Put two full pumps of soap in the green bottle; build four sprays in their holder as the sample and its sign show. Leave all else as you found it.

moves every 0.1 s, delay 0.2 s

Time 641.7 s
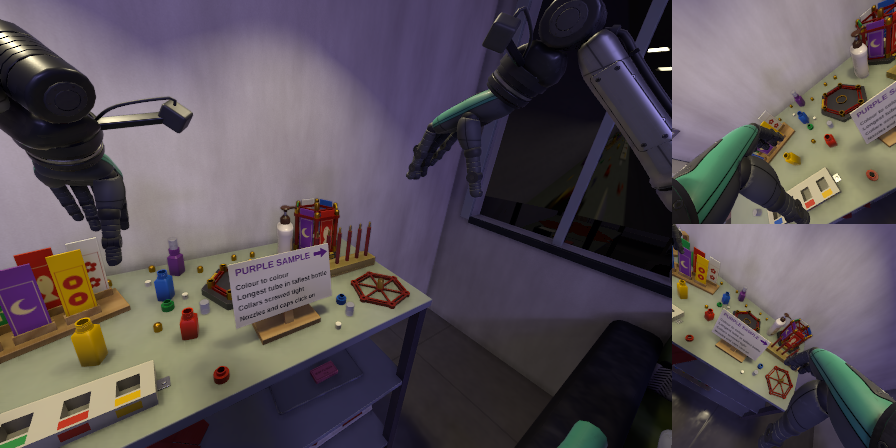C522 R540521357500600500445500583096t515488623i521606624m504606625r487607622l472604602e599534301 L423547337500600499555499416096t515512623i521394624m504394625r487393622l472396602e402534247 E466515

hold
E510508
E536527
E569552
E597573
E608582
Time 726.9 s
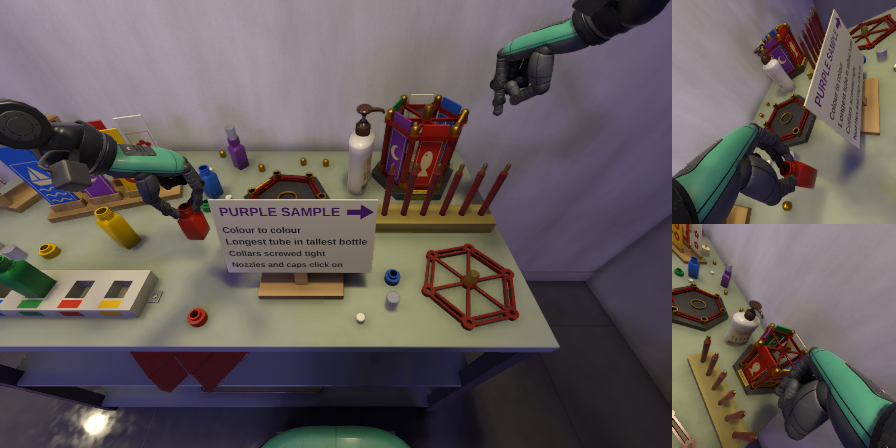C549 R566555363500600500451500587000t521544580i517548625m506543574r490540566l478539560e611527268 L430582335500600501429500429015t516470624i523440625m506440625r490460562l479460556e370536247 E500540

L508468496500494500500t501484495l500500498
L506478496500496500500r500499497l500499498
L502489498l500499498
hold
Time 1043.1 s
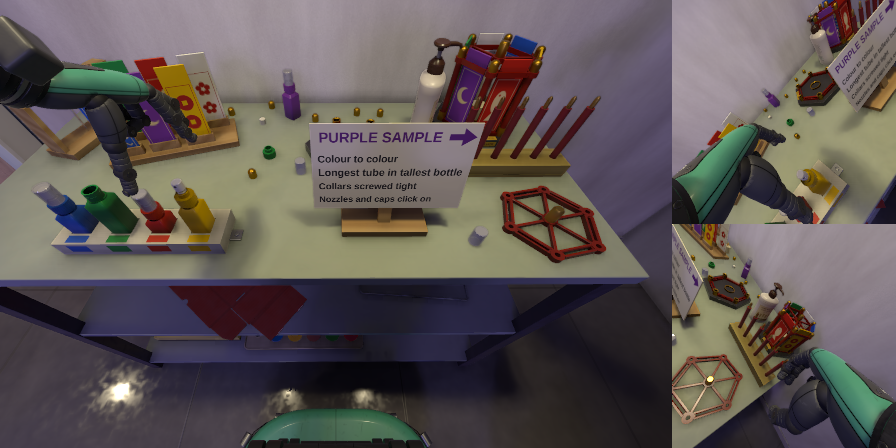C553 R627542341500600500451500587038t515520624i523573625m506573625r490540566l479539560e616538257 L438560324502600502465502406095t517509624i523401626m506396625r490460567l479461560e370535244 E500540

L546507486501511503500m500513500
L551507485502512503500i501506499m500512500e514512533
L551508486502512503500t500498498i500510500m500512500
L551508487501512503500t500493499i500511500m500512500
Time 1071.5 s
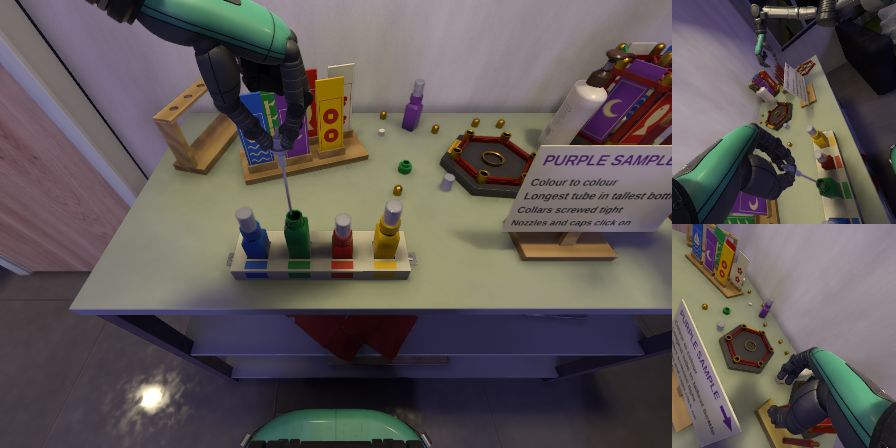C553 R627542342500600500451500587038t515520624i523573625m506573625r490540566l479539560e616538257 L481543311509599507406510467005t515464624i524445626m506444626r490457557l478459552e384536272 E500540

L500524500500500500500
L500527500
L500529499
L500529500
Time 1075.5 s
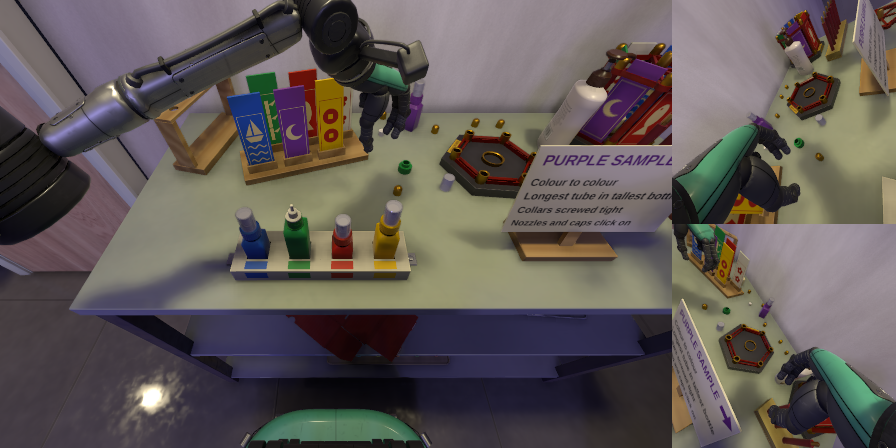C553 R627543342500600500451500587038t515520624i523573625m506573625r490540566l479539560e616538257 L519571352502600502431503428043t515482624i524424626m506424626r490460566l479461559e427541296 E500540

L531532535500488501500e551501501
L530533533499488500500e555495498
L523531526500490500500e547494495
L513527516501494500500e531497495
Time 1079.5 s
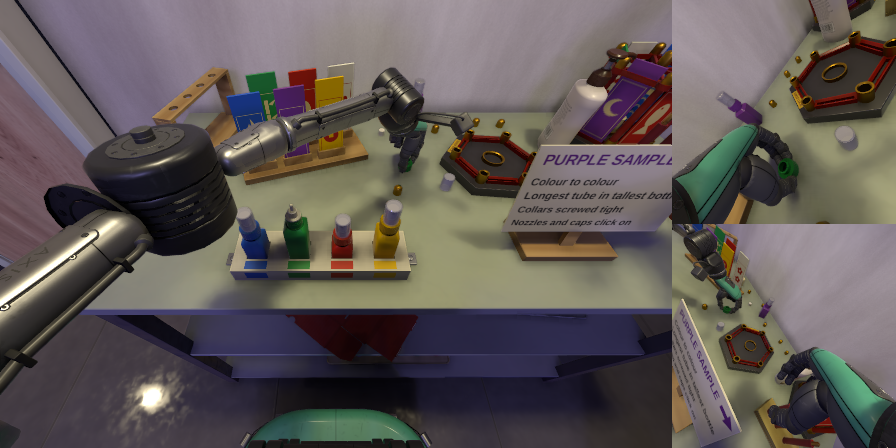C553 R627543341500600500451500587038t515520624i523573625m506573625r490540566l479539560e616538257 L536597370500600500450500414021t515471624i524436625m505436625r491459557l479460552e457543295 E500540

L473468471500492500500
L472469469499492500500
L471471468499491500500t501478493r500498499l500499500
L470472467499491501500
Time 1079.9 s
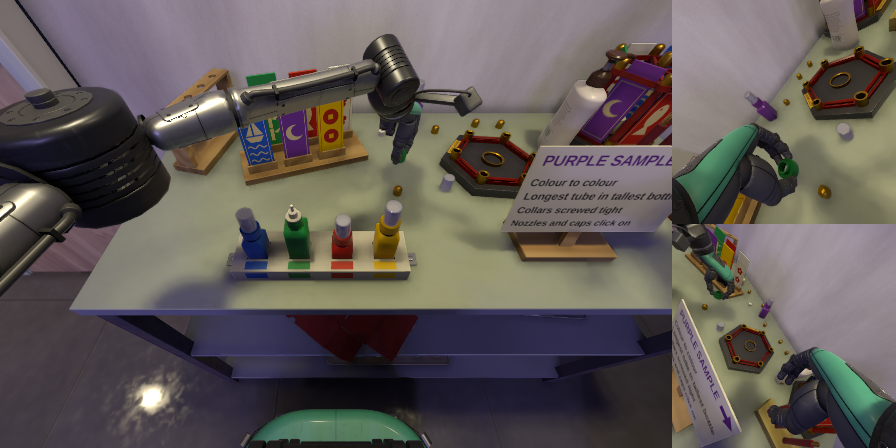C553 R627543342500600500451500587038t515520624i523573625m506573625r490540566l479539560e616538257 L526584359501600501459501409021t515471624i523436625m505436625r490459556l478459551e439537298 E500540

L469474467499492501500e465485495
L469476466499492500500
L468478465499491500500
L468478465499491501500
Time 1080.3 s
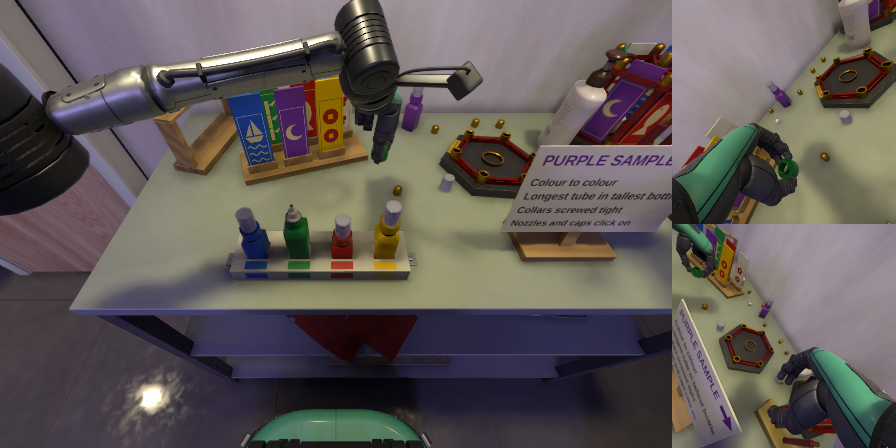C553 R627543342500600500451500587038t515520624i523573625m506573625r490540566l479539560e616538257 L513573345501600501471501404021t515472624i523436625m505436625r490457556l478458551e423531296 E500540

L468479464499492501500
L467482464499492501500e472489488
L466485463498491501500e473490487
L466487463498491501500e472491485
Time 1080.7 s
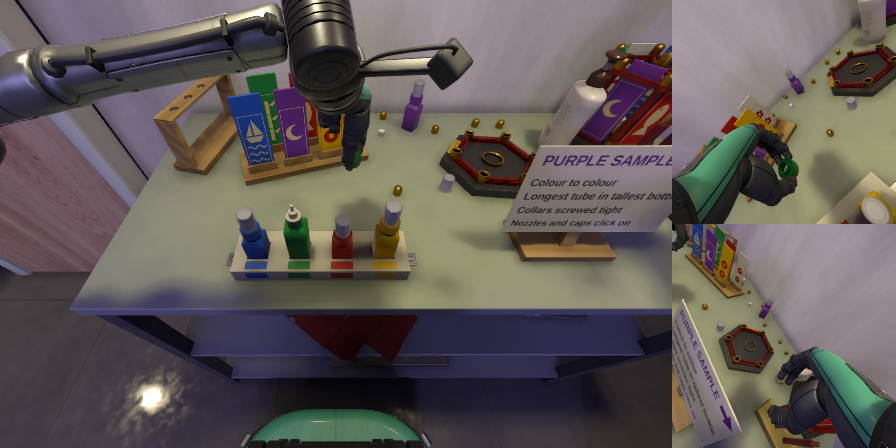C553 R627543342500600500451500587038t515520624i523573625m506573625r490540566l479539560e616538257 L499564330500600502484502401021t515472624i523436625m505436625r490457556l478458551e410527292 E500540

L467491463499492500500
L469494466499492500500
L477504475499494501500
L487510486499497501500
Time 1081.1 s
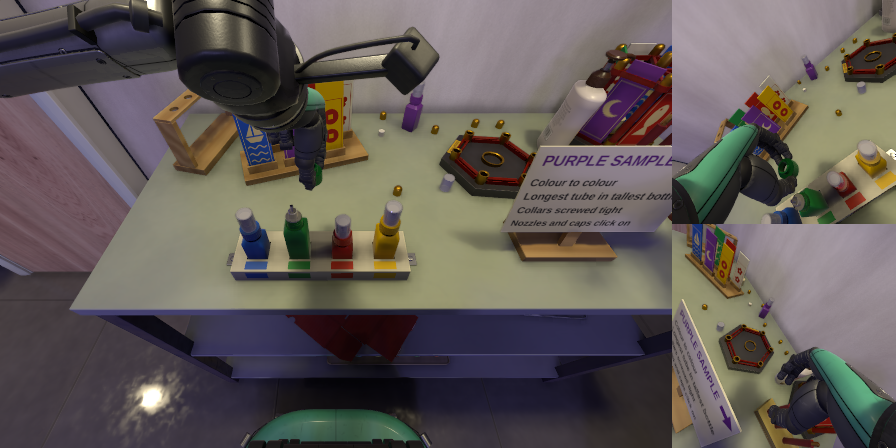C553 R627543342500600500451500587038t515520624i523573625m506573625r490540566l479539560e616538257 L485560315501600501496501400021t515472624i523436625m505436625r490457556l478458551e398525285 E500540

L495509494
L499503499
hold
hold
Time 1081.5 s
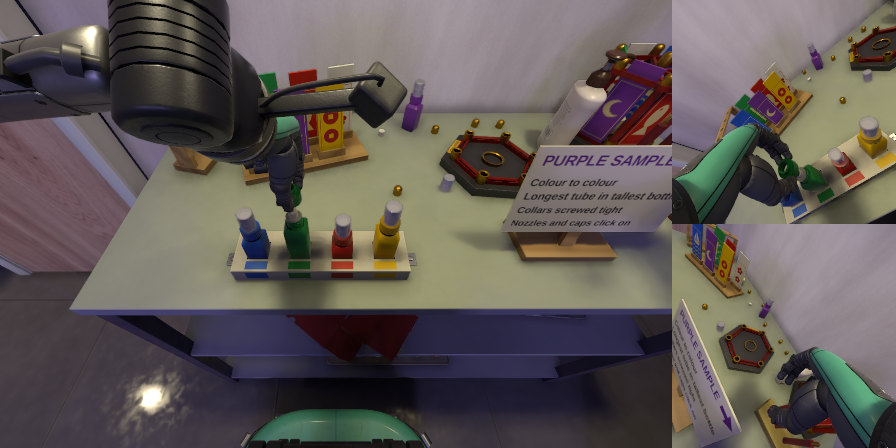C553 R627543342500600500451500587038t515520624i523573625m506573625r490540566l479539560e616538257 L481563312500600500499500400021t515472624i523436625m505436625r490457556l478458551e396527283 E500540

L500500500
L500502500
L500505499
L499506499
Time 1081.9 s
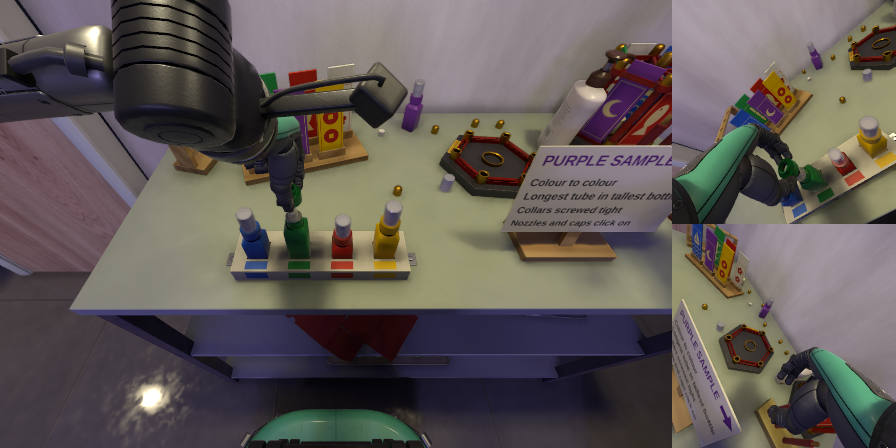C553 R627543342500600500451500587038t515520624i523573625m506573625r490540566l479539560e616538257 L481564312500600500499500400021t515472624i523436625m505436625r490457556l478458551e396527283 E500540

L499506499
L500506500
L500505500
L500505500
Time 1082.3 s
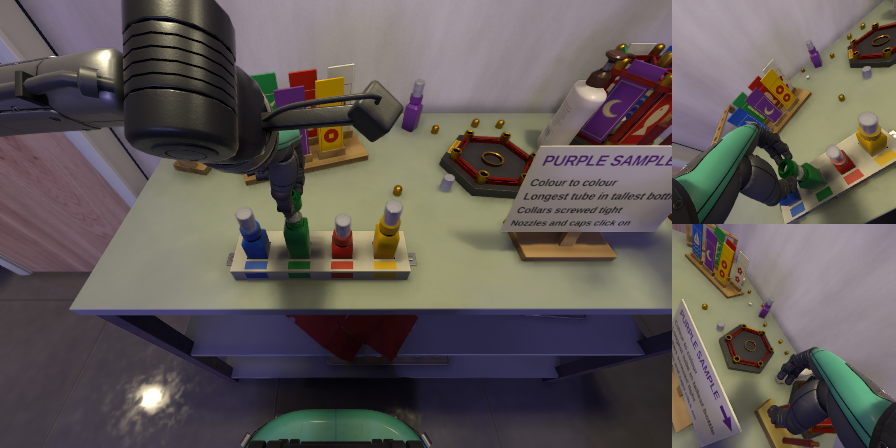C553 R627543342500600500451500587038t515520624i523573625m506573625r490540566l479539560e616538257 L481566311500600500499500400021t515472624i523436625m505436625r490457556l478458551e395528283 E500540

L500505500
L500505500t500478493m501511496
L500506500
L499506500
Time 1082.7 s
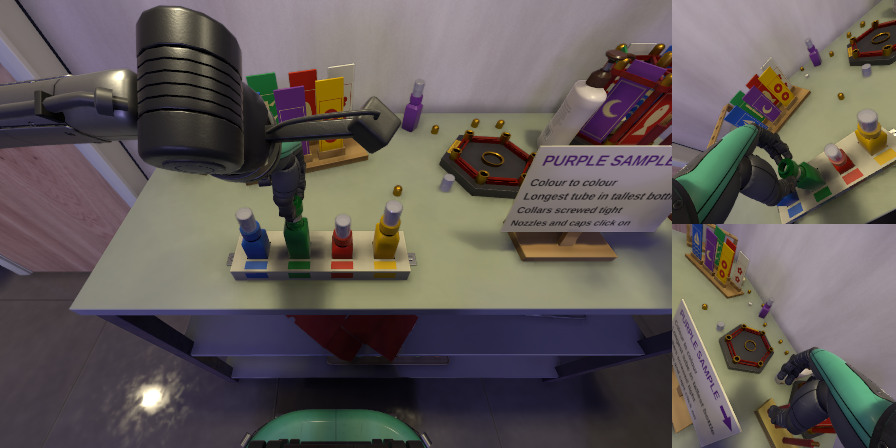C553 R627543342500600500451500587038t515520624i523573625m506573625r490540566l479539560e616538257 L481569312500600500499500400021t515472624i524436625m506436625r490457556l478458551e395529283 E500540

L499506499
L500505499
L500505500
L500505500
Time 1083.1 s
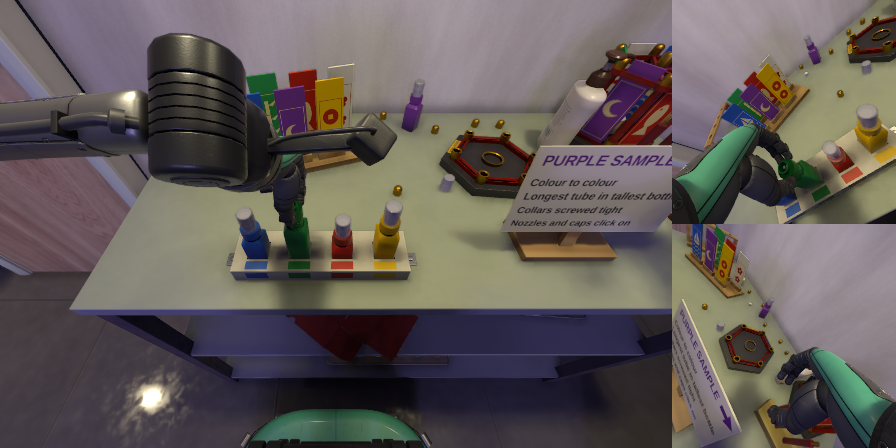C553 R627543342500600500451500587038t515520624i523573625m506573625r490540566l479539560e616538257 L481571311500600500499500400021t514472624i524436625m507435625r490457556l478458551e395530283 E500540

L500506500
L500505500
L500499500t503477493
hold
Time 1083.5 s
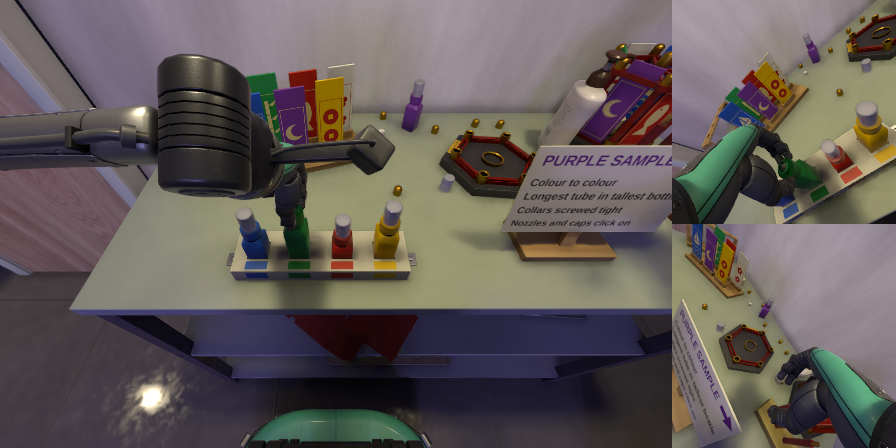C553 R627543342500600500451500587038t515520624i523573625m506573625r490540566l479539560e616538257 L481573312500600500499500400021t514472624i524436625m507435625r490457556l478458551e395532283 E500540

L500500500
hold
hold
hold
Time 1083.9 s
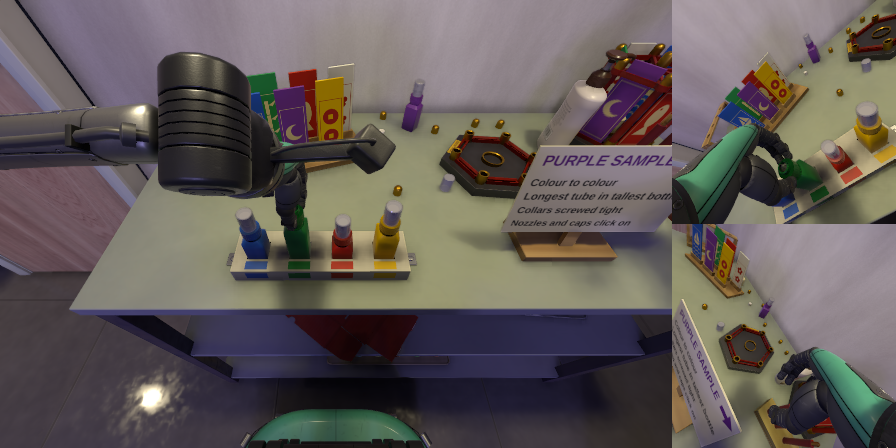C553 R627543342500600500451500587038t515520624i523573625m506573625r490540566l479539560e616538257 L481573312500600500499500400021t514472624i524436625m507435625r490457556l478458551e395531283 E500540

L500500500500513500500
L500500500500528500500
L499500499500540500500t503479493i498511497m499510496
L499500499500548500500
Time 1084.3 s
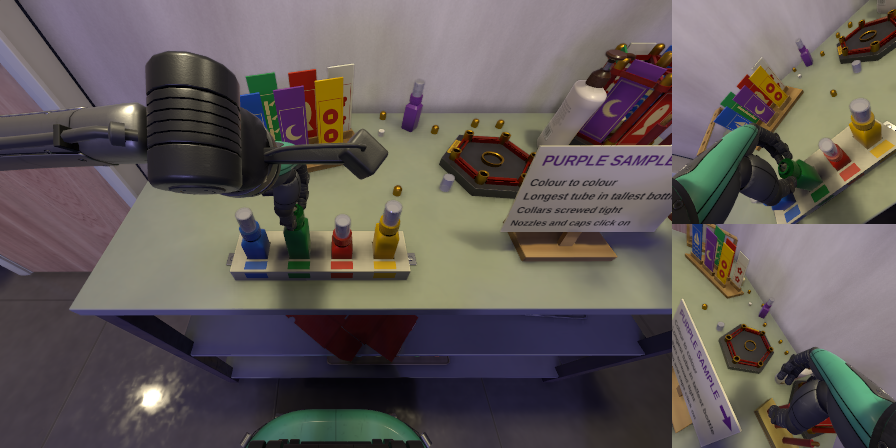C553 R627543342500600500451500587038t515520624i523573625m506573625r490540566l479539560e616538257 L481573312499600500479500402021t515472624i524436625m507436625r490457556l478458551e391532279 E500540

L499500500500551500500e479502475
L500500501500552500500t500480493
L500500501500551500500
L500501501500551499500
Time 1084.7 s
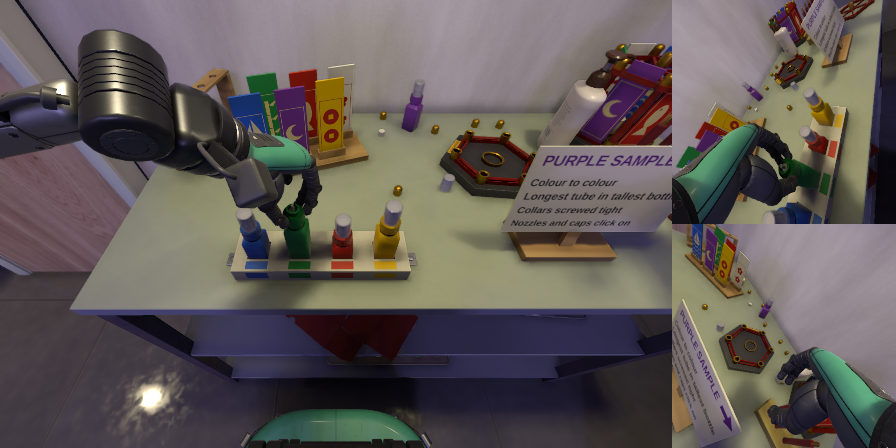C553 R627543342500600500451500587038t515520624i523573625m506573625r490540566l479539560e616538257 L481573312499600500420499441021t517471624i523435626m506436625r490457556l478458551e382534270 E500540

L500500501500551499500i499511497
L500500500500552500500
L501501500500552501500e527506528
L501501500500552501500
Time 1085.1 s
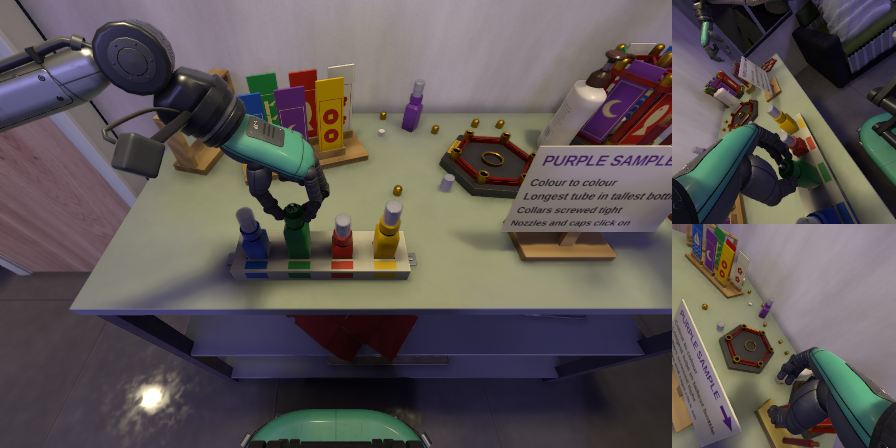C553 R627543342500600500451500587038t515520624i523573625m506573625r490540566l479539560e616538257 L481573312500600500401500512021t516472624i524435626m506436625r490457556l478458551e387538275 E500540

L501500500500552500500
L501501500500550500500e538500527
L501501499500542501500
L500500499501532501500t499480494m500509497
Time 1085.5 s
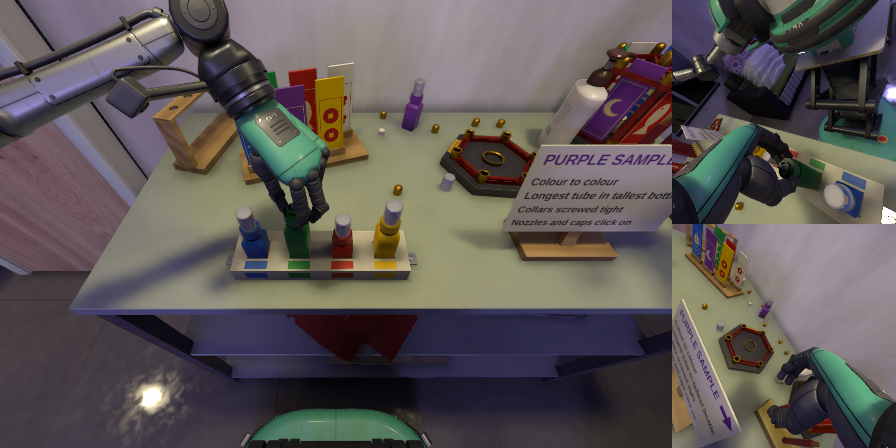C553 R627542341500600500451500587038t515520624i523573625m506573625r490540566l479539560e616538257 L481573312501600500436501576021t517472624i524436626m506436625r490457556l478458551e401539287 E500540

L500501500501518501500
hold
hold
L500501500500498501500t499485496i498508498m500507498
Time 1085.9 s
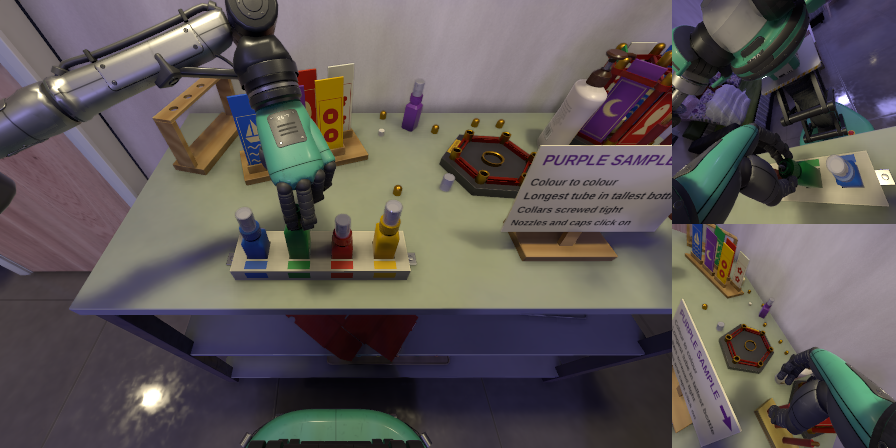C553 R627543342500600500451500587038t515520624i523573625m506573625r490540566l479539560e616538257 L482573312500600500461500592021t516472624i524436625m506436625r490457556l478458551e408539291 E500540

L500501500500497501500t500495499i499503499m500502499
L500501500500496500500t501500500i500499500m500499500
L499501500501494500500t500501500i500498500
L499501500501484500500t500501500i500498500m500498500
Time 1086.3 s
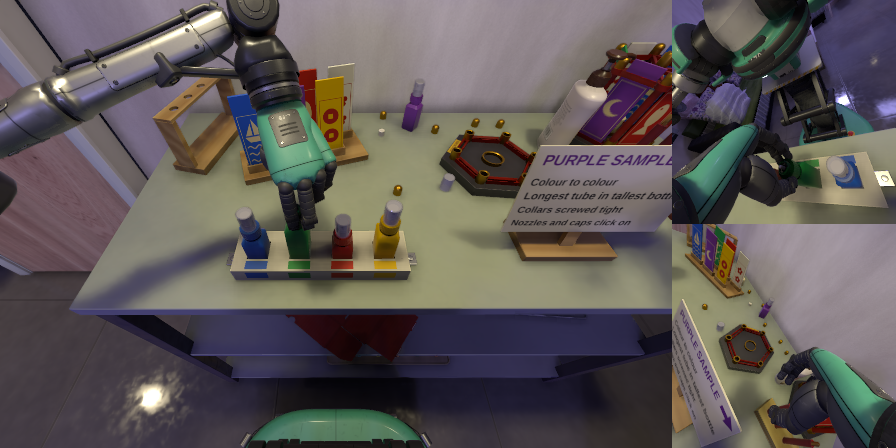C553 R627543342500600500451500587038t515520624i523573625m506573625r490540566l479539560e616538257 L482573312500600500458500591023t516473625i524435625m506435625r490457556l478458551e408539290 E500540

L500500500500472500500t500502500i500498500m500498500e478499487
L499500500500461500500t500505500i500494500m500494500r500501501l500501501
L499499500500453499500t500505500i500494500m500494500r500501502
L499499499500450499500t500503500i500496500m500496500r500502506l500501504
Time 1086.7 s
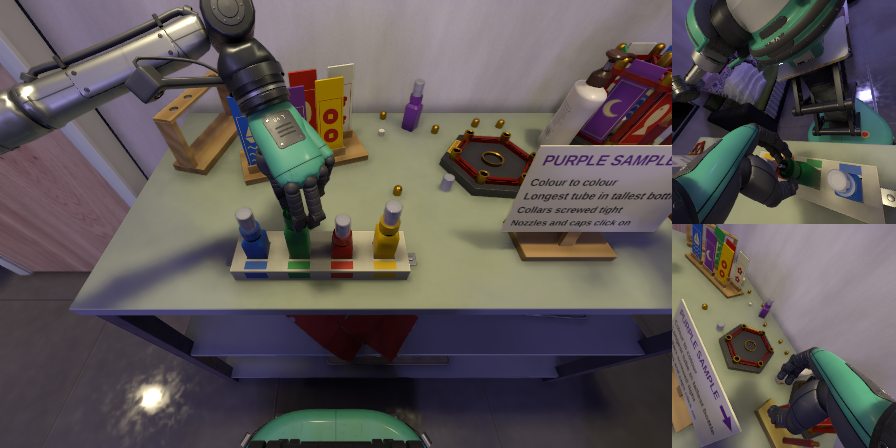C553 R627543342500600500451500587038t515520624i523573625m506573625r490540566l479539560e616538257 L481573312499600500428499569029t516476625i524432626m506432625r490457556l478458551e399539285 E500540

L500499499500449499500r500501504l501502506e467492471
L500499500501449499500r500503504
L500499500501450499500r500501505l500500503
L500499499500450499500l500500502
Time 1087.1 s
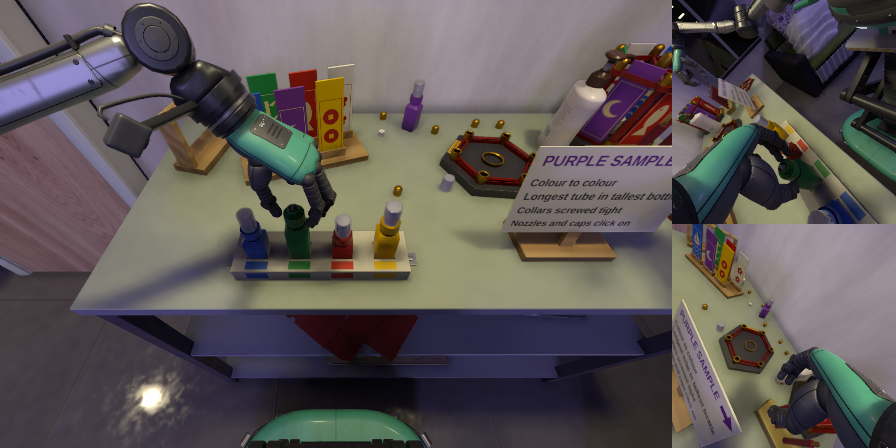C553 R627543342500600500451500587038t515520624i523573625m506573625r490540566l479539560e616538257 L481573312499600500400499502036t515479624i524428626m506428626r490459561l478460557e386536274 E500540

L500499499500450499500
L501500499500450499500
L501500499500450499500r500500501l501500501e509492511
L501500500500449500500
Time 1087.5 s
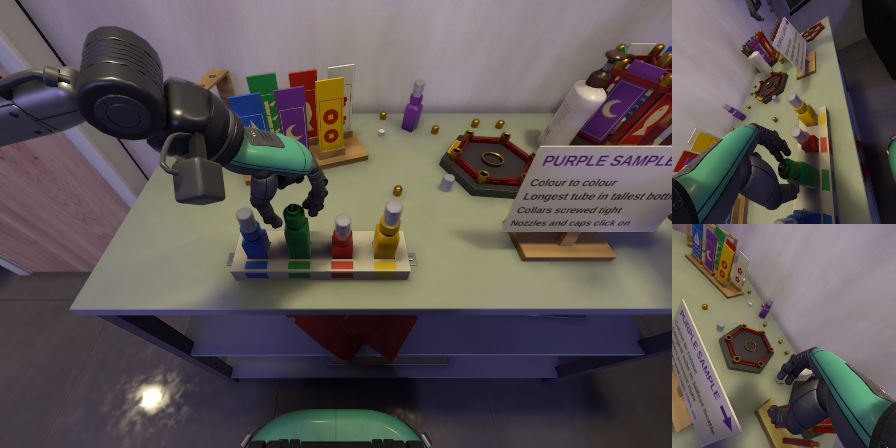C553 R627543342500600500451500587038t515520624i523573625m506573625r490540566l479539560e616538257 L481573312499600500419499441036t515479625i524428626m506428626r490460565l478460558e382534270 E500540

L500499500500451500500
L500499500500458500500l500501501
L500499501500468500500e526495523
L500500500500482501500
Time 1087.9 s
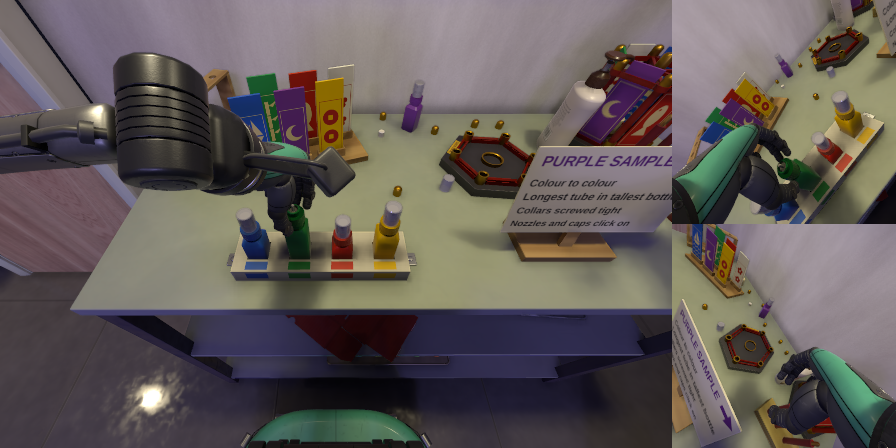C552 R627543342500600500451500587038t515520624i523573625m506573625r490540566l479539560e616538257 L481573311501600500484500401036t515479625i524428626m506428626r490460566l479461559e391532280 E500540

hold
hold
hold
L500500501t500497500i500504500m500503500
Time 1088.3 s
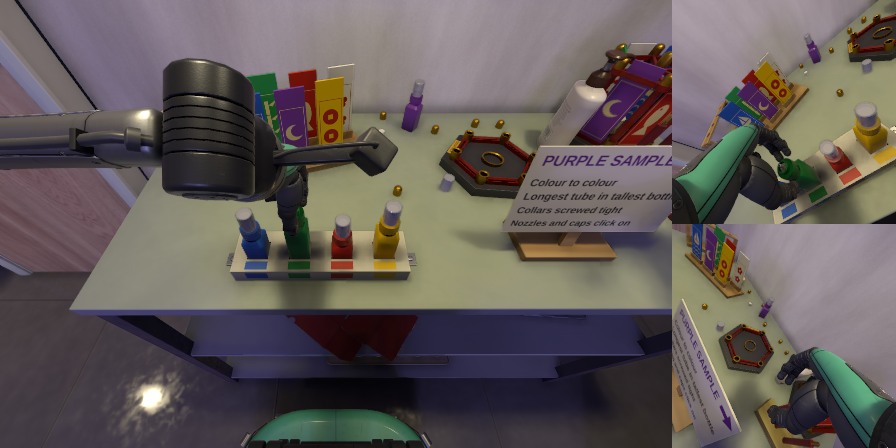C553 R627543342500600500451500587038t515520624i523573625m506573625r490540566l479539560e616538257 L481573311500600500500500400036t515479625i524428626m506428626r490460566l479461560e395531283 E500540

L499501502499500500500t500494500i500506500m500505500
L499501502499502500500i500506500m500505500
L499500501500503500500t499495500i500506500m500506500
L500500500500504500500t499496500i500506500m500506500
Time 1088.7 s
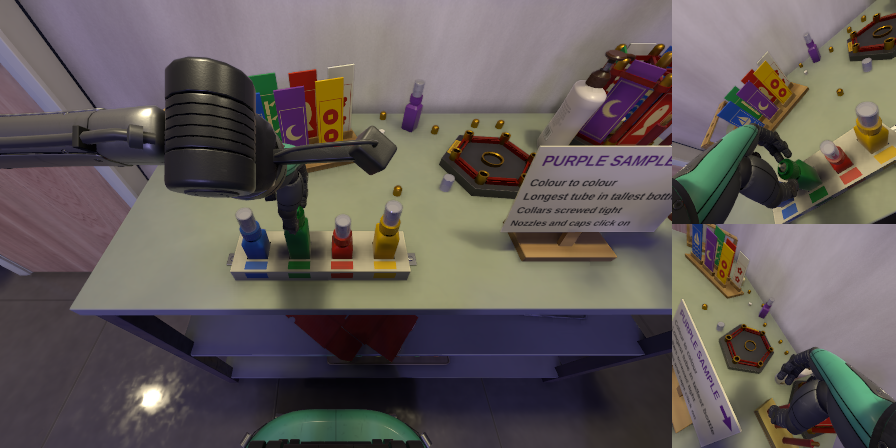C553 R627543342500600500451500587038t515520624i523573625m506573625r490540566l479539560e616538257 L481574312500600500498500400027t516474625i524433626m506432626r490460566l479461560e395531283 E500540

L500500499500506500500t499500500i500506500m500503500
L500500499500516500500t500494499i499503499m500502499l500500499
L500500499500528500500t501485496i499504498m500504497r500500498l500500498
L499500499500539500500t502478493i498507497m500508496r500500497l501500497
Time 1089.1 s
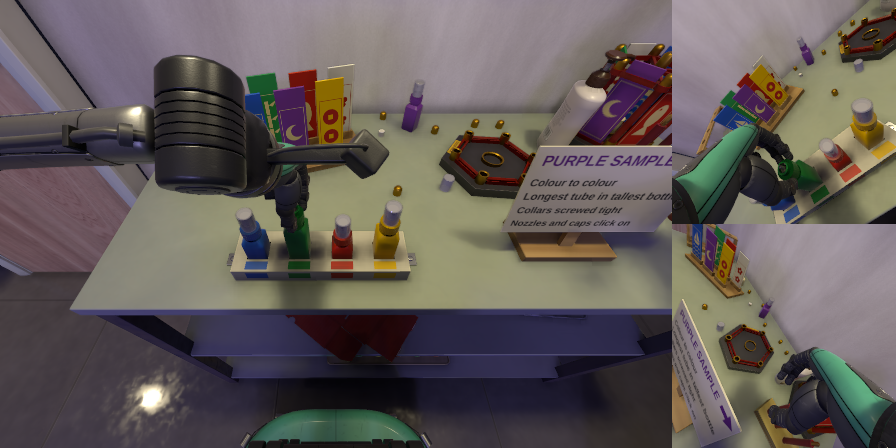C553 R627543342500600500451500587038t515520624i523573625m506573625r490540566l479539560e616538257 L481574312500600500486500401024t515475625i524437626m506436626r490460566l479461560e392531280 E500540

L499500499500547500500t502478493i499509497e476502473
L499499500500551500500i498511497m499510497r500500497l501499497
L499499501500552499500r500500497
L499500501500551499500l501499498
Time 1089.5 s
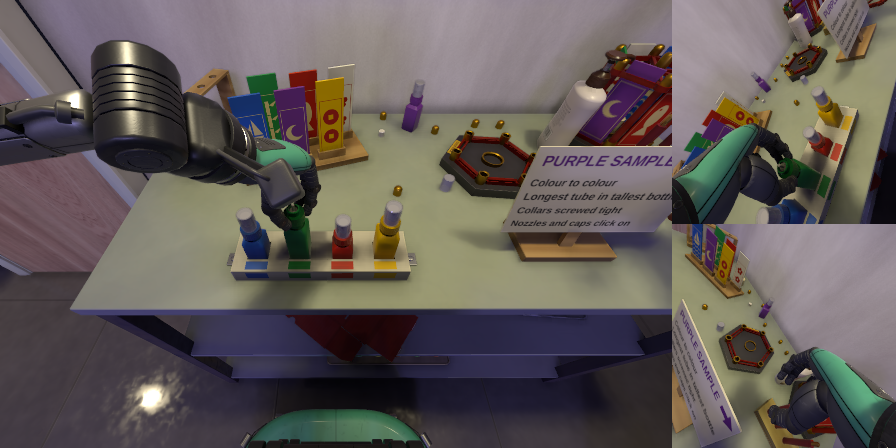C552 R627543342500600500451500587038t515520624i523573625m506573625r490540566l479539560e616538257 L481574312499600499436499424021t516472624i524436626m507435625r490460563l479461557e385533273 E500540

L499500501500551499500t500480494r500500497l500500498
L499500500499552500500
L499500500499552500500r500499497l500500498e522507524
L500500500499552500500
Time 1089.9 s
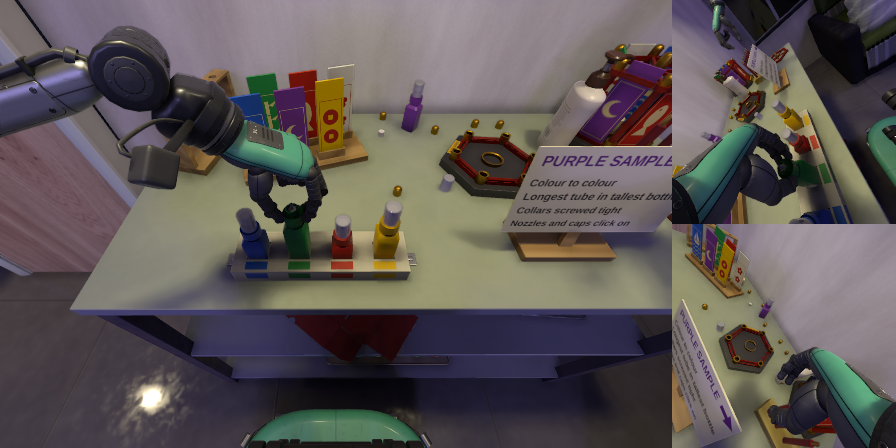C552 R627543342500600500451500587038t515520624i523573625m506573625r490540566l479539560e616538257 L481574312499600500400499498021t517472624i523436626m505436625r490460560l479460554e385536273 E500540

L500500500500552500500
L500500500500552500500t499480493r499499498l500499499e536503529
L500500500500550500500
L500500500500542501500
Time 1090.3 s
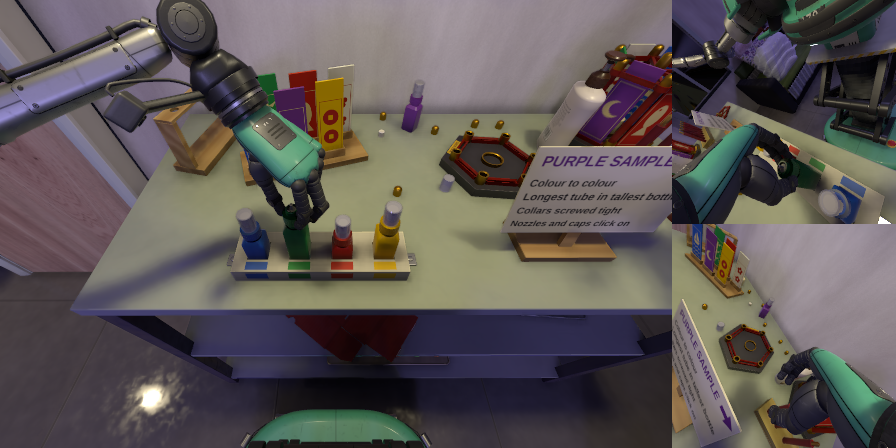C552 R627543342500600500451500587038t515520624i523573625m506573625r490540566l479539560e616538257 L481574312500600499421500561021t517472624i523436626m505436625r490459558l479460553e394539282 E500540

L500500500501532501500t499480494r500498499l500499499
L499500500501518501500
hold
hold
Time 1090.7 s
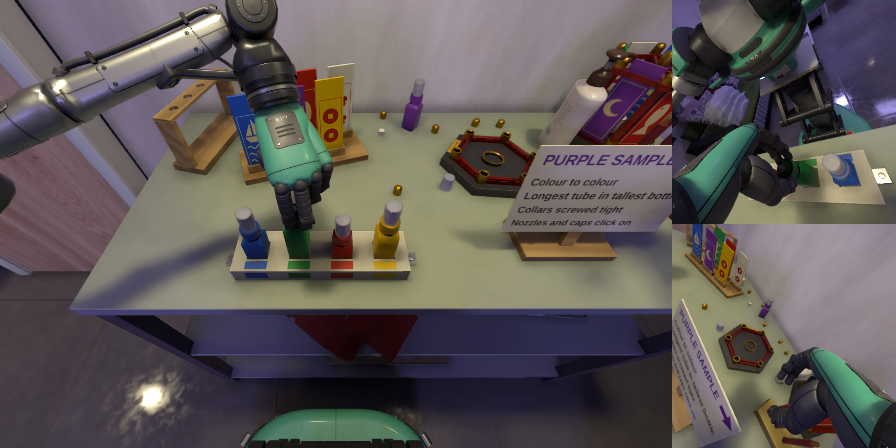C553 R627543342500600500451500587038t515520624i523573625m506573625r490540566l479539560e616538257 L481574312500600499465501594021t516472624i523436626m505436625r490458556l478459551e408539290 E500540

hold
L500500500500498500500t500485496i499508498m500507498
L500500500500497500500t500495499i500503499m500502499
L500500500500496500500t500501500i500499500m500499500e496496498
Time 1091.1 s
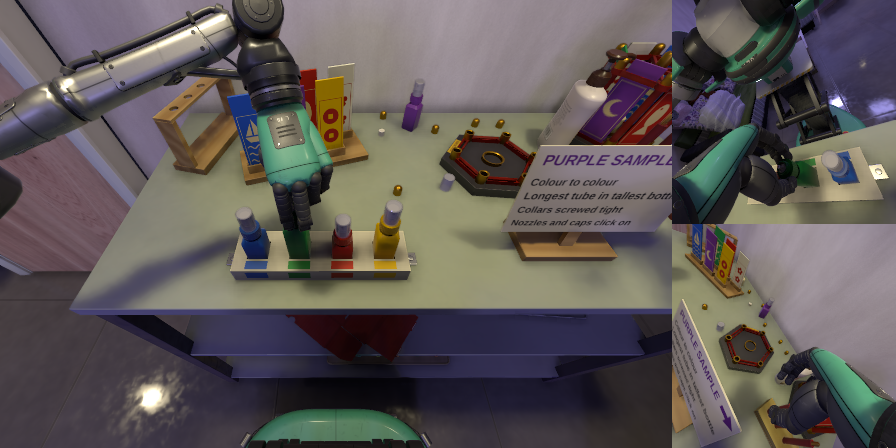C553 R627543342500600500451500587038t515520624i523573625m506573625r490540566l479539560e616538257 L481574312500600499466501594021t515472624i523436626m505436625r490457556l478458551e409539291 E500540

L500500500500494500500t500501500i500498500m500499500
L499500500500484500500t500501500i500498500m500498500
L499500500500472500500t500502500i500498500m500498500
L499500500501460500500t500505500i500493500m500495500r500501501l500501501
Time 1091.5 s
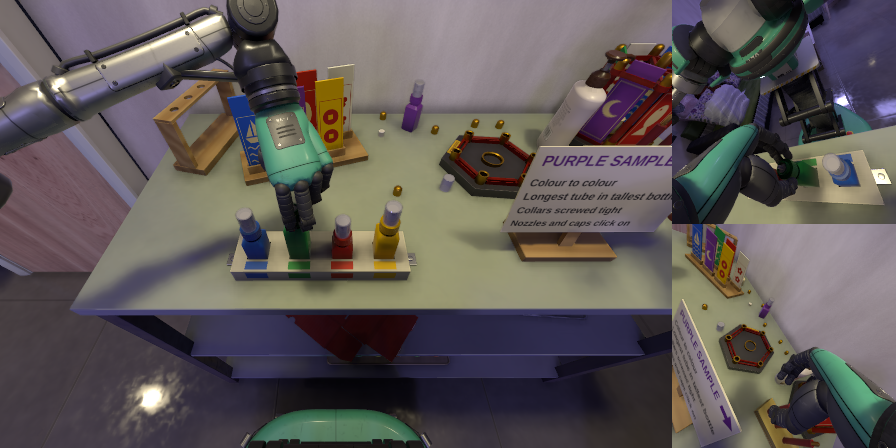C553 R627543342500600500451500587038t515520624i523573625m506573625r490540566l479539560e616538257 L481574312500600499454501589025t515474625i524434626m505434626r490457556l478458551e406538290 E500540

L499500500501453500500t500505500m500494500r500501502l500500503e464498475
L500499500500449499500t500503500m501496500r500502506l500501503
L500498499500448499500i500499500r500501504l501502506
L500499499500449499500r500503504e472491472
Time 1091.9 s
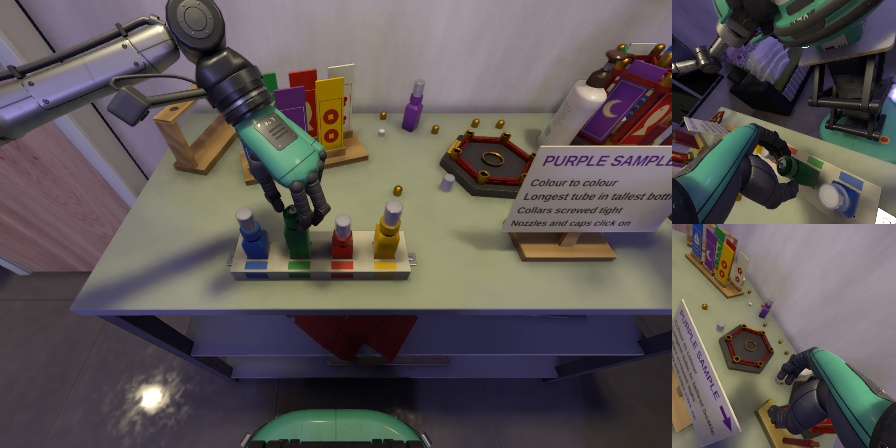C553 R627543342500600500451500587038t515520624i523573625m506573625r490540566l479539560e616538257 L480574312499600500409499542036t515479625i524428626m506428626r490459558l478459553e392538280 E500540

L500499499500449499500r500502503l500500503
L500499499500450499500r500501503l500500502
L500499499500450500500
L501499499500450500500
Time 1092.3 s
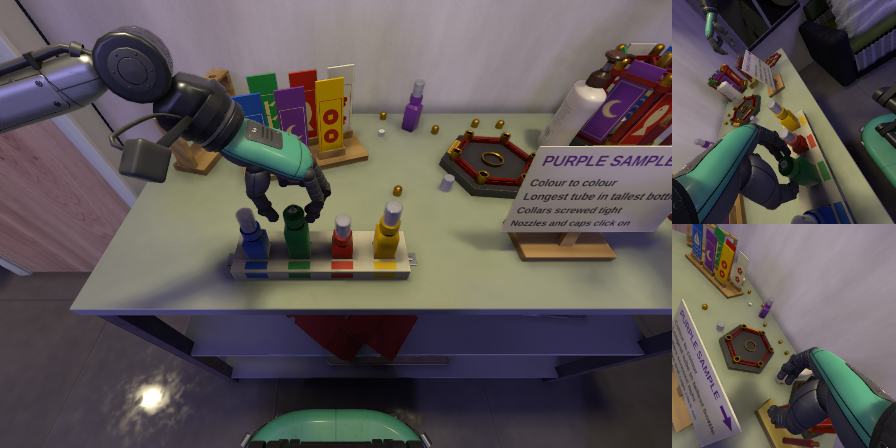C553 R627543342500600500451500587038t515520624i523573625m506573625r490540566l479539560e616538257 L480574312499600499405499469036t515479625i524428626m506428626r490461563l478460558e382534270 E500540

L501499500500449500500r500499501l501500501e507492510
L501500500500448500500r500499501
L500500500501449500500r500499501
L500499501501457500500r500500501
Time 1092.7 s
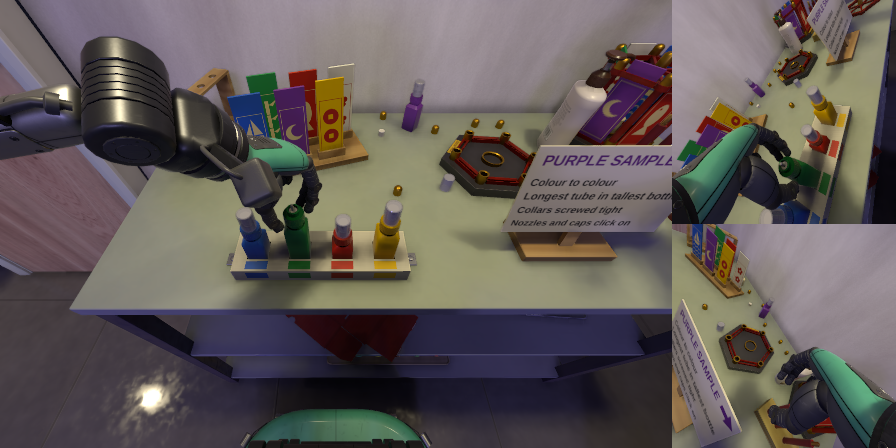C553 R627542342500600500451500587038t515520624i523573625m506573625r490540566l479539560e616538257 L480574312500600499452499412036t515479625i524428626m506428626r490460565l479461559e385531273 E500540

L500499501500467500500r500500501e525494523
L500500500500480501500
hold
hold
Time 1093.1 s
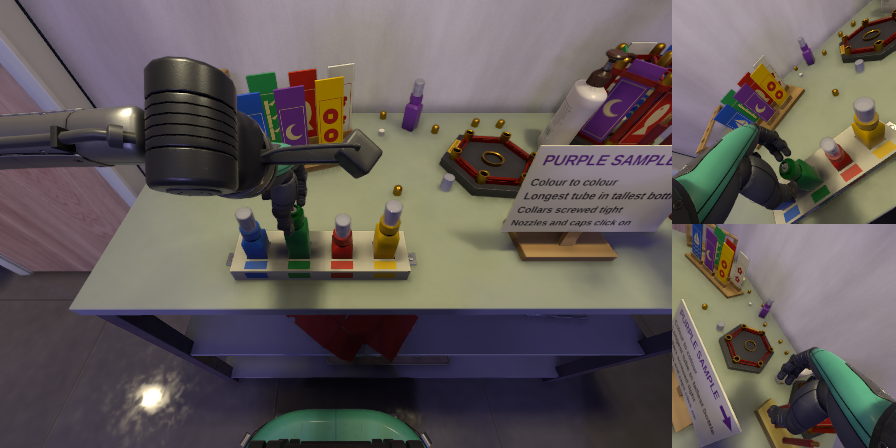C553 R627543342500600500451500587038t515520624i523573625m506573625r490540566l479539560e616538257 L480574312501600500497500400036t515479625i524428626m506428626r490460566l479461560e392530281 E500540

hold
L501499500499500500500t500494500i500506500m500506500
L502499500
L502500500500501500500t500494500i500507500m500506500
